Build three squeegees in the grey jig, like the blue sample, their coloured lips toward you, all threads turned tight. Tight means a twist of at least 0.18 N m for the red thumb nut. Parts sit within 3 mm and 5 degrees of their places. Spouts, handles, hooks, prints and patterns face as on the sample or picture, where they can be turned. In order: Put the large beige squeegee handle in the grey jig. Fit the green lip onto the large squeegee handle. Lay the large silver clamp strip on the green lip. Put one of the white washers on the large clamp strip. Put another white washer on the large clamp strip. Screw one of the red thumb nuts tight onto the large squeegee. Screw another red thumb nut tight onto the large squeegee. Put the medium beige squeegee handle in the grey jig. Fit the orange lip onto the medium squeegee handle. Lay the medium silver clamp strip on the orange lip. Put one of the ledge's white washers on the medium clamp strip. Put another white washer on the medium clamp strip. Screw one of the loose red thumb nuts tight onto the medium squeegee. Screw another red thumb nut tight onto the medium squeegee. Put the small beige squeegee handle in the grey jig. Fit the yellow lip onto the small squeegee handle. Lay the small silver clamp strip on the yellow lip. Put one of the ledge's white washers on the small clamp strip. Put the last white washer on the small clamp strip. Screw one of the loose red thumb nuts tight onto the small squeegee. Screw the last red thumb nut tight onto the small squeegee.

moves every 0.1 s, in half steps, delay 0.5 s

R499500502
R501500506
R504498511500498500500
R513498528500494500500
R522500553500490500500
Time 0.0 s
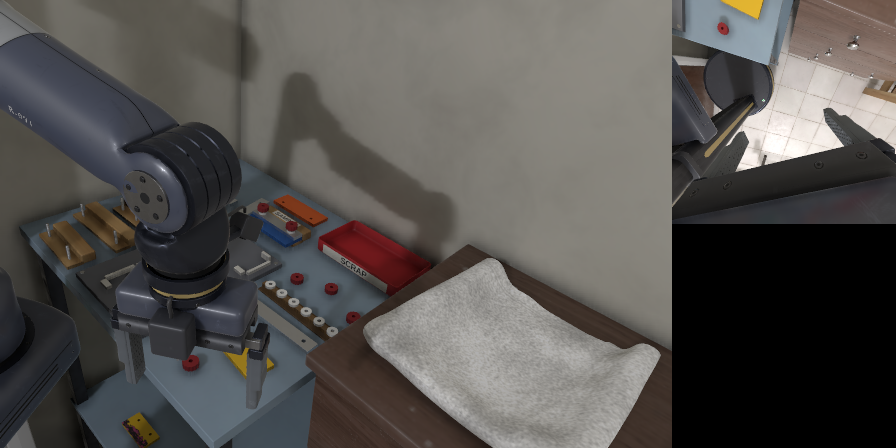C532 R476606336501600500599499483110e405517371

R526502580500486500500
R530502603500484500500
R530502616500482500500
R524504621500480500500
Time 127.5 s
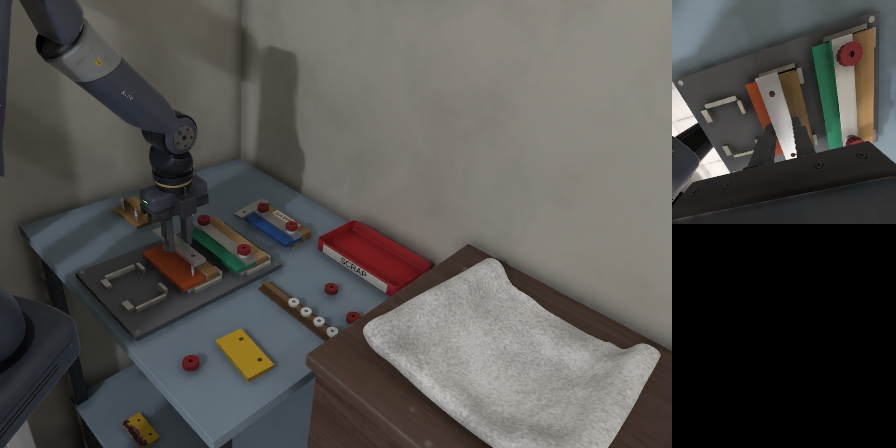C532 R440648451501600501568499573025e408522411

R501514498
R498520499
R498522499
R501520498
R501516498
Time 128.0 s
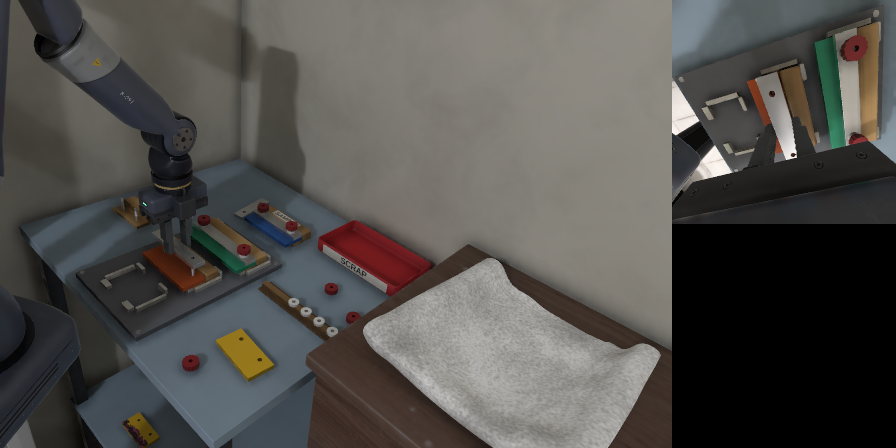C532 R440649451500600501569499572025e408523411

R500510500
hold
hold
hold
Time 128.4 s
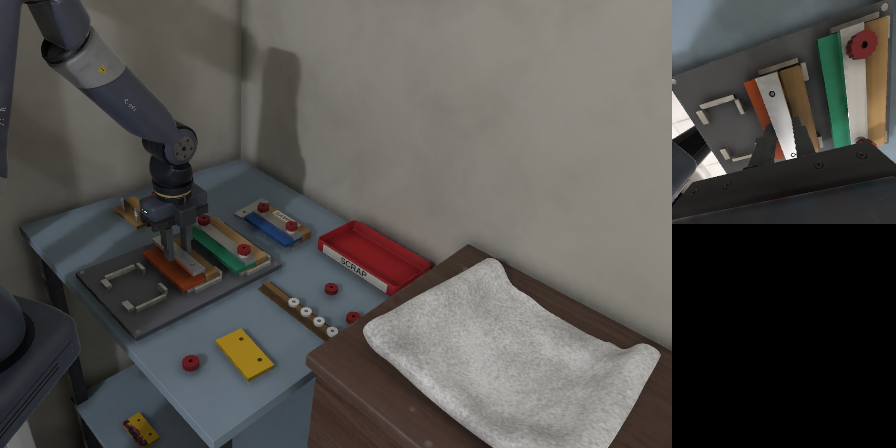C532 R440653451500600501569499572025e411525414

R498500499500500500510
R500500497500500500509
hold
hold
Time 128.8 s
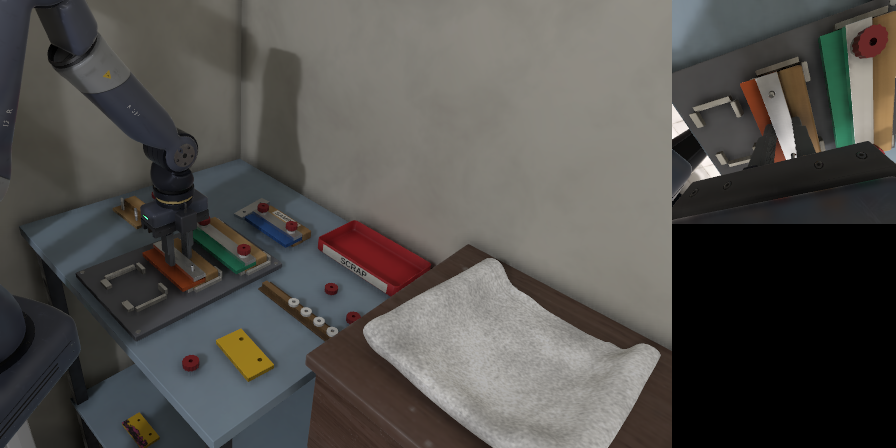C532 R440655451500600501569499572025e412525415

R500494500
R500484500
R511472496
R532466489
R562472480500500500497
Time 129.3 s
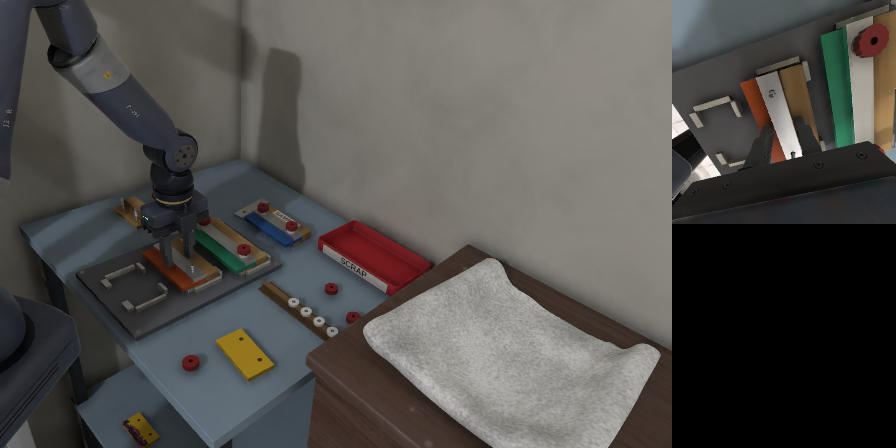C532 R440655451500600501569499572034e412525415

R591486473
R609496466
R615500461
R621500461
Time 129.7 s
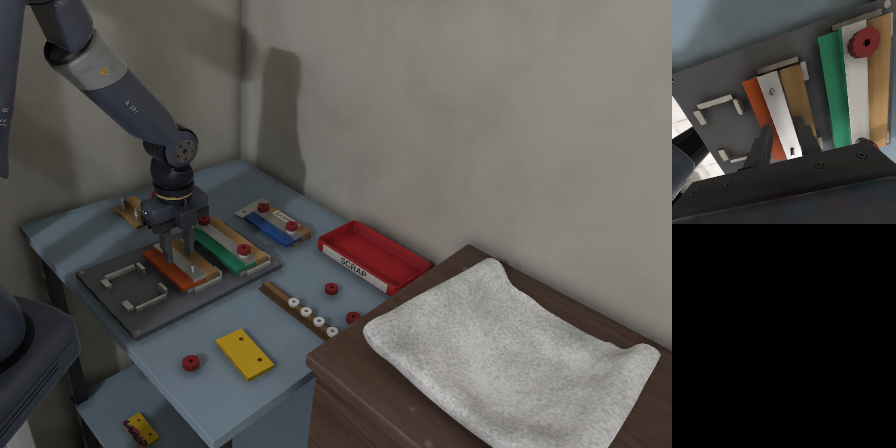C532 R442651450500600501569499572034e410523411

R621502461
R614510463498498499500
R607520465
R582522474
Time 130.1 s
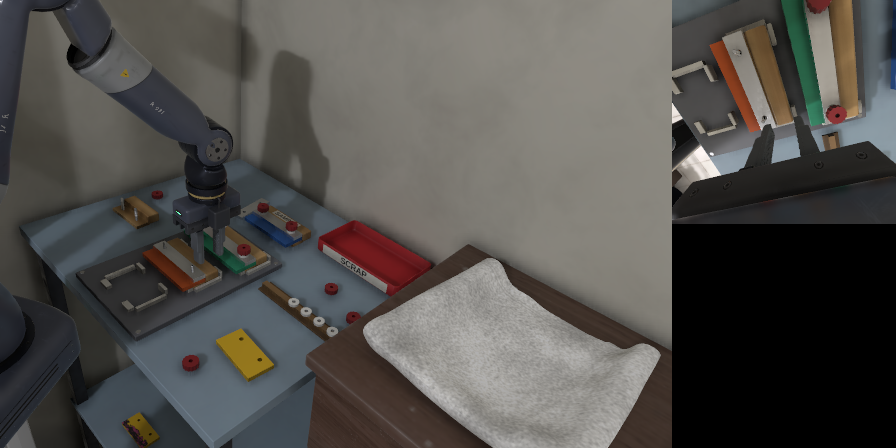C532 R462648444500600501569499572031e421526409

R549514483
R521504493
hold
hold
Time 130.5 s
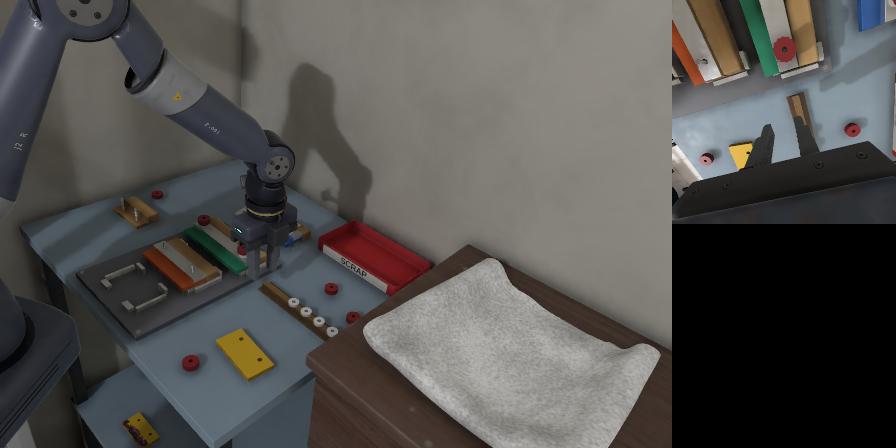C532 R488650435499600501568500573031e435534407

hold
hold
hold
hold
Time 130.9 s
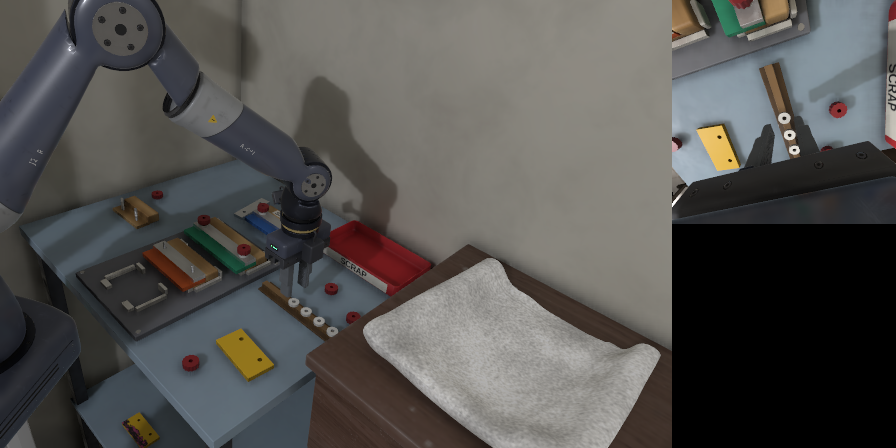C532 R498652432500600500568500573031e440538406

R497498500
hold
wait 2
R500506500
R498514499
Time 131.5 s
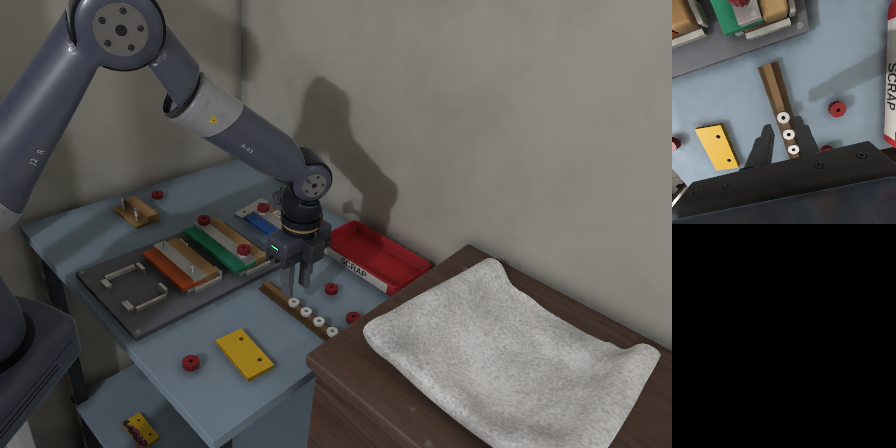C532 R498652432500600500568500573031e440537406

R498528499
R498536499
R497532500
R497518500
R498508499
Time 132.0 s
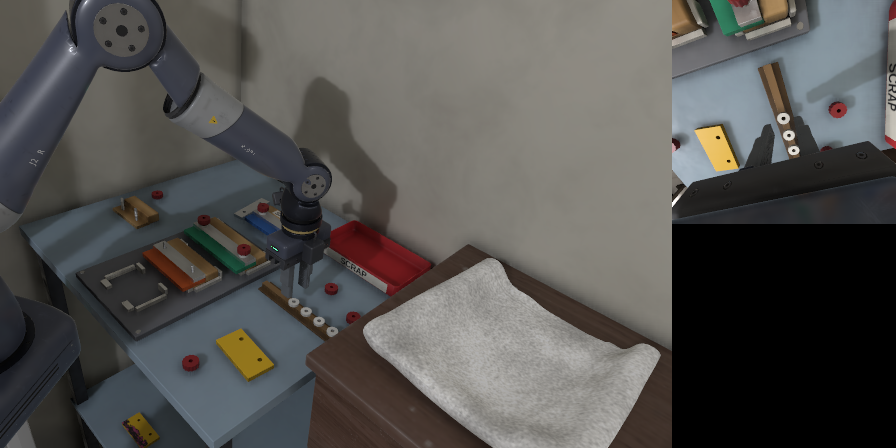C532 R498654432500600500568500573031e440538407

hold
hold
R500498500500500500469
hold
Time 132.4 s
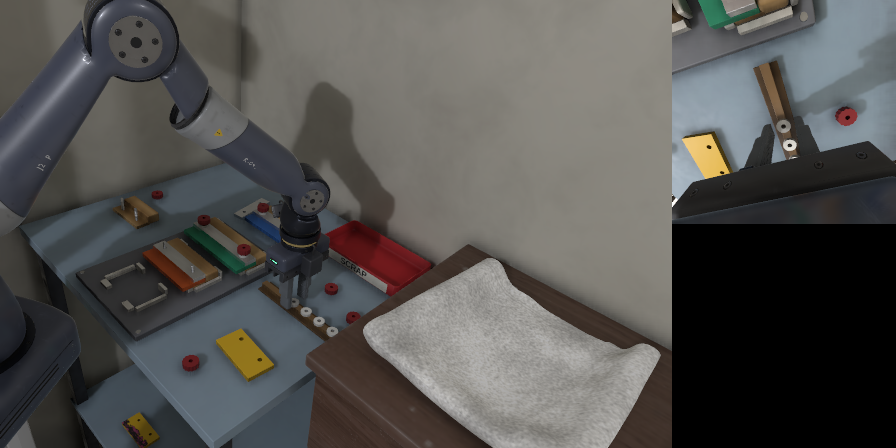C532 R497660432500600500568500573031e443541408

hold
hold
hold
hold
R497498500
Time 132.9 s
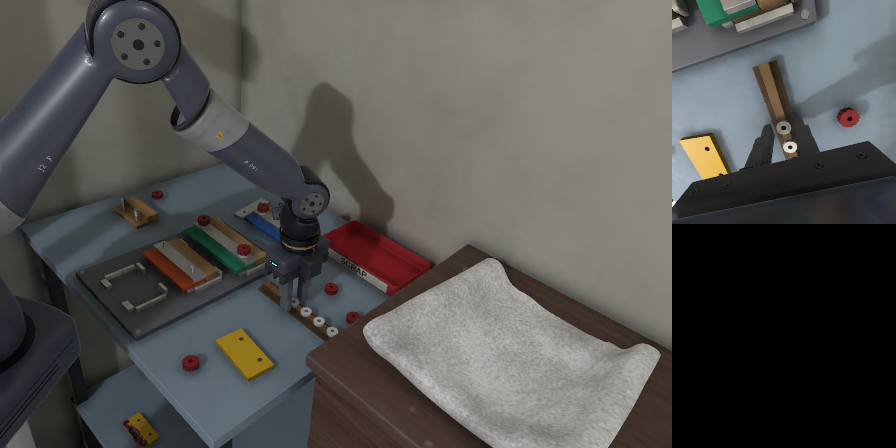C532 R498661432500600500568500573026e443541408

R497492500
R497482500
R486462502
R471444505
R443440511
R415452517
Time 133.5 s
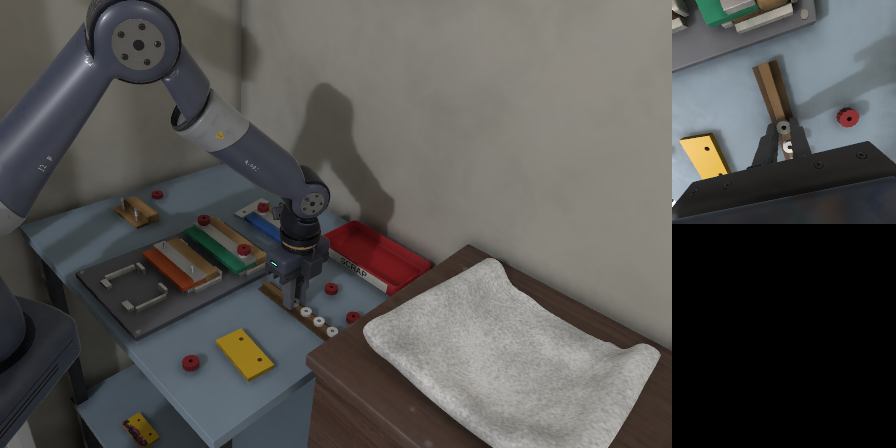C532 R497660432500600500568500573019e443541408

R398472519
R391488521
R390500523
R390504523
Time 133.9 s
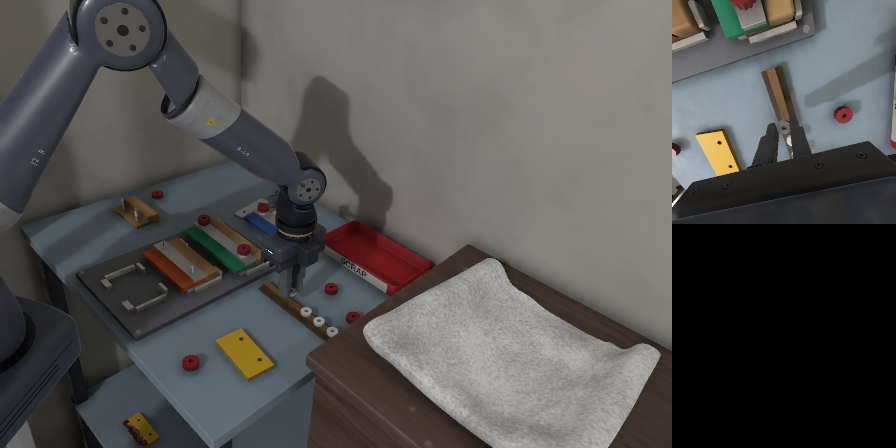C532 R493651433500600501568499573019e435534406

R403508520
R415510517
R446508510
R471502505
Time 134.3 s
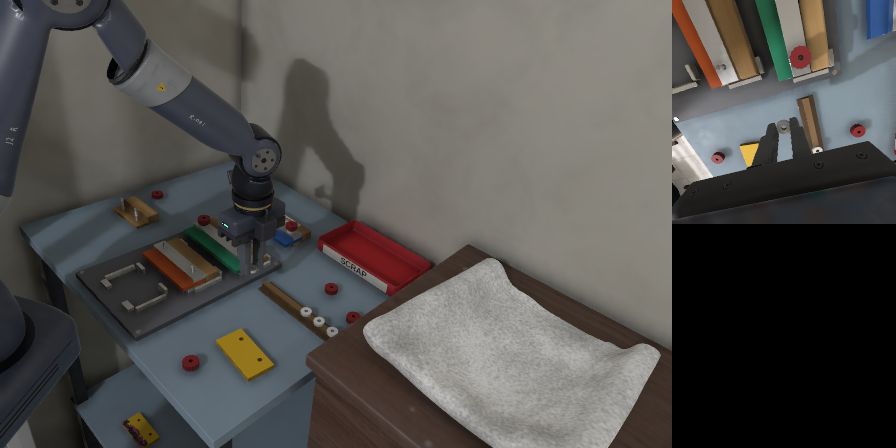C532 R471646438500600500568499573019e420525406

R490500503
hold
R500500500
hold
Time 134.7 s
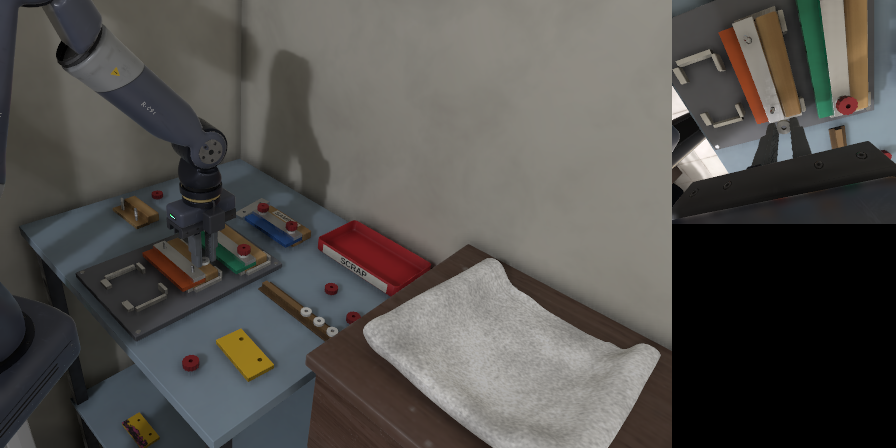C532 R451648442500600500568500573019e412523407

hold
hold
R501500498
hold
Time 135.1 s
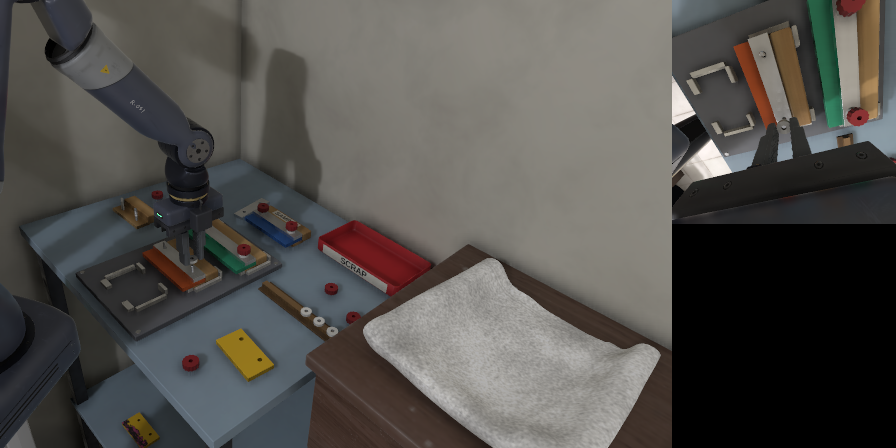C532 R449648443500600500568500573019e412522407

R501500498
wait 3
R500502500
R500506500
R500512500
R498518499
R498520499
R500518500
R501514498
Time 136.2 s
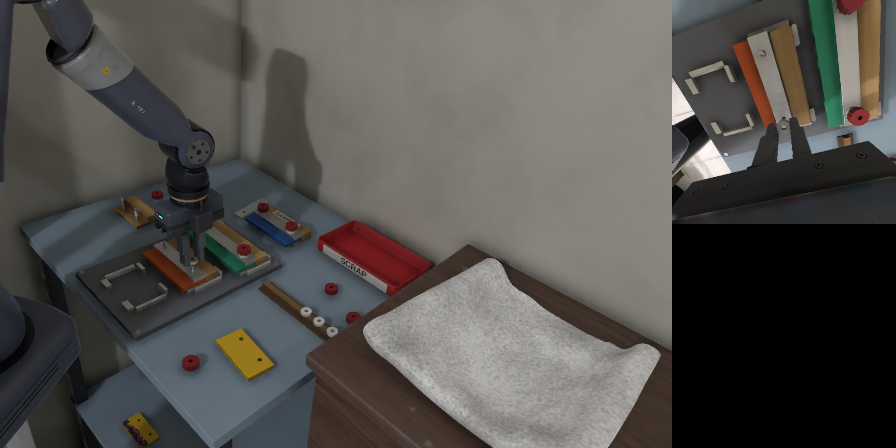C532 R449649443500600500568500573019e412523408

R501508498
R498504499
hold
hold
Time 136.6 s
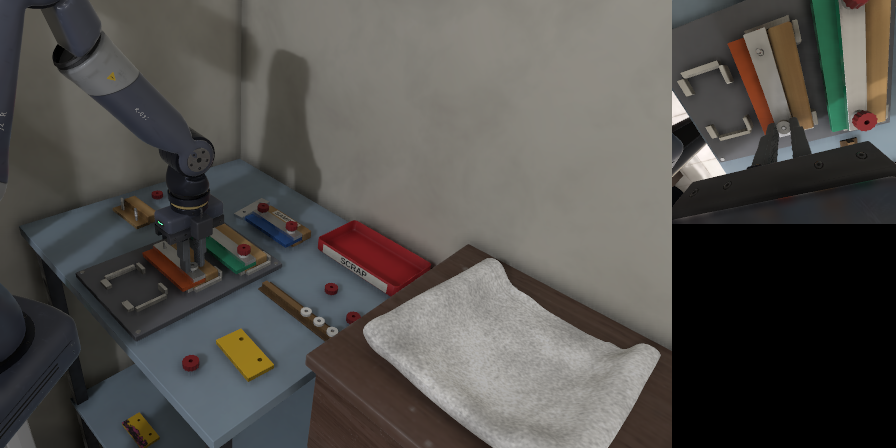C532 R449653442500600500568500573019e415524410

hold
R500500500500500500510
R500500500500500500509
hold
hold
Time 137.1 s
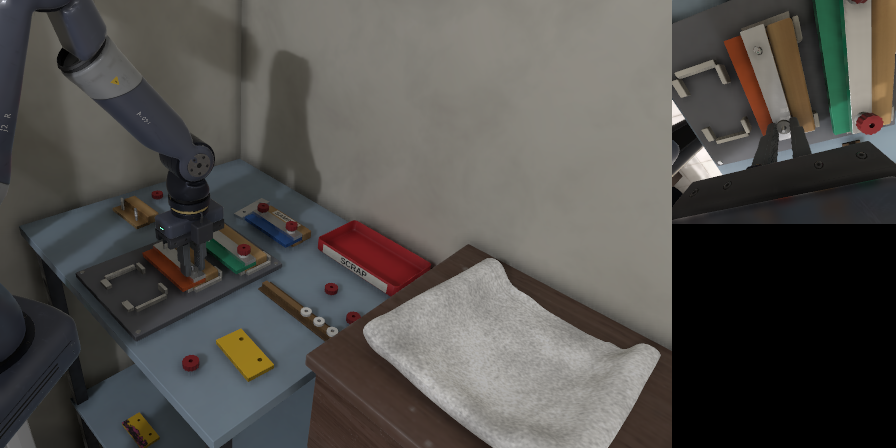C532 R449654442500600500568500573019e415525411

R500494497
R500484497
R505474497
R517470495
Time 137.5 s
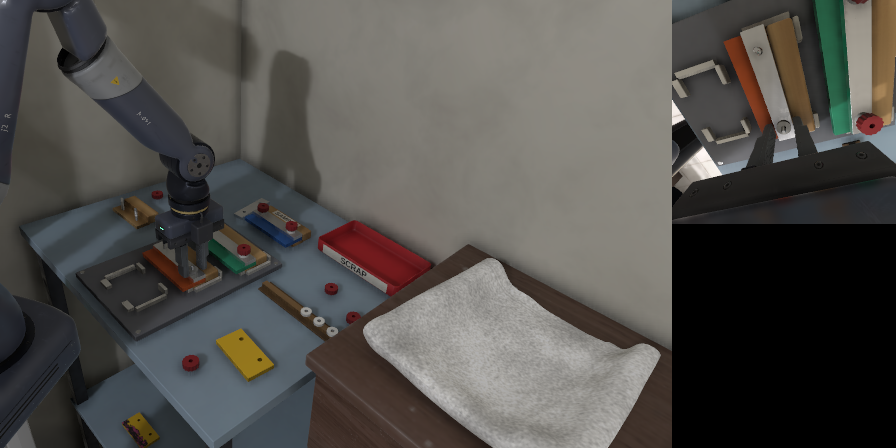C532 R449655443500600500568500573028e415525411

R543476488500500500504
R576488479
R602498471
R616500467
R620500465
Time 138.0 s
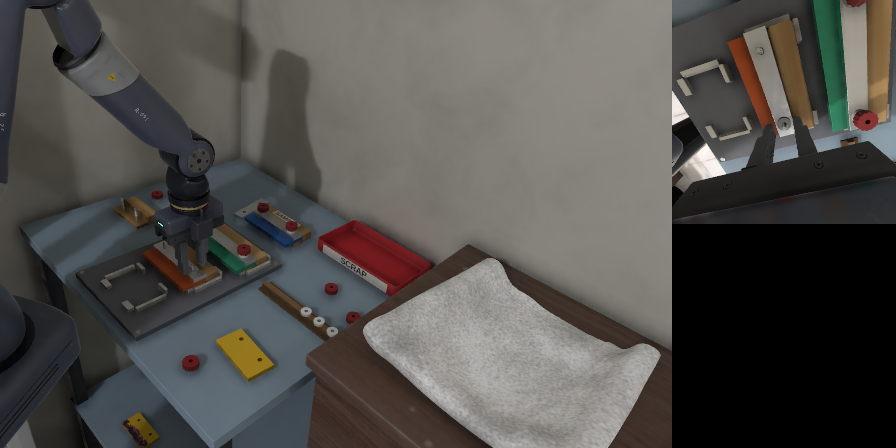C532 R450651442500600500568500573028e413523408

R623500465
R617510465
R610522467
R584524475
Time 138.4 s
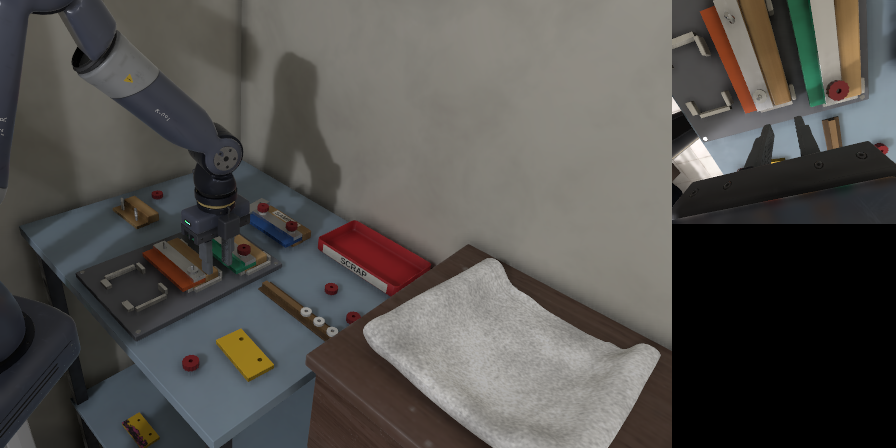C532 R468648437500600501568500573032e423527406

R554514484
R522504492
hold
hold
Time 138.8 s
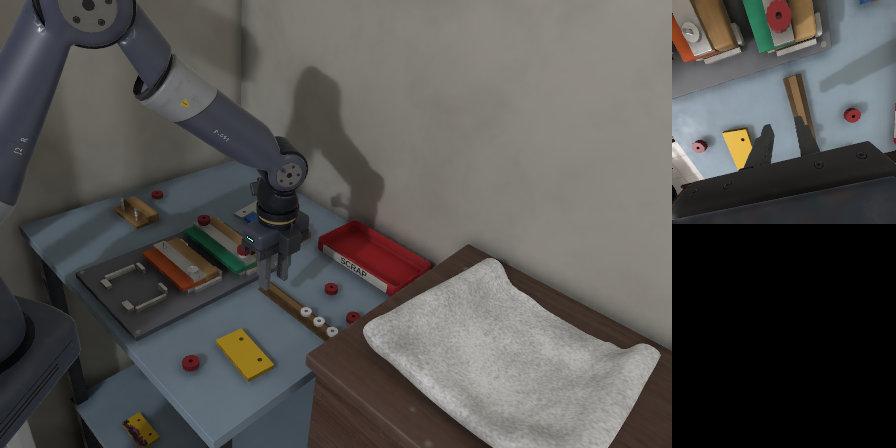C532 R493650429499600501568500573032e438535404

R499498502
hold
R499502502
R497508500
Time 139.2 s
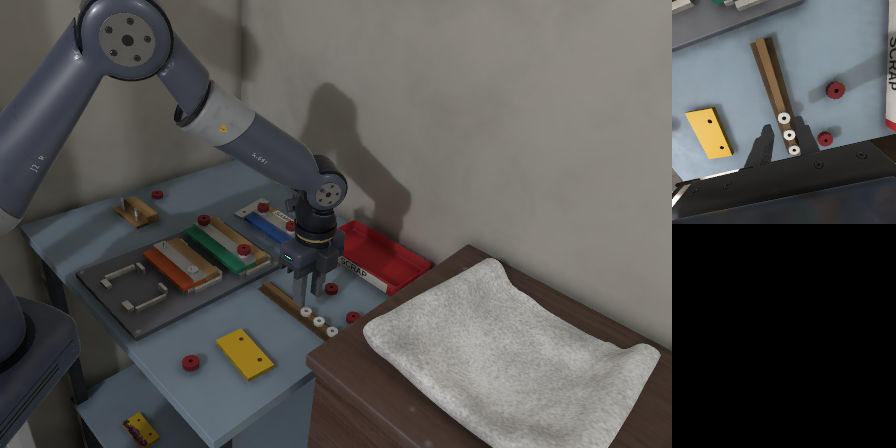C532 R504653426500600500568500573032e443539403

R497518500
R498532499
R500536500
R500526500
R497510500501500498468
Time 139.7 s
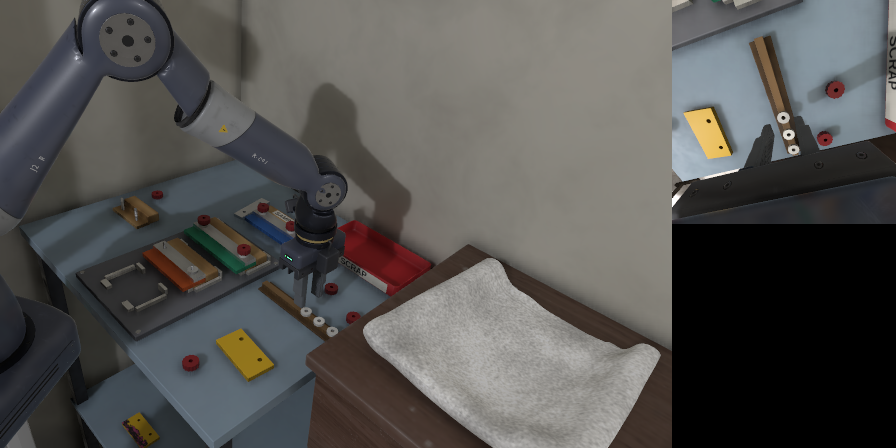C532 R504653426500600500568500573032e443540404

R497504500
R498500499500500500500
hold
hold
